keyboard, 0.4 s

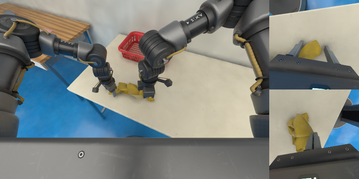R 58 475 261, 0 100 0, 6 0 -100, 2. L -160 581 348, 0 100 0, -72 0 70, 72. Base. Head 0 58. Camera 1399, 0 85 53, 100 0 0

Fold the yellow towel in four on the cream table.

R> x1 L> d1 f2 x36
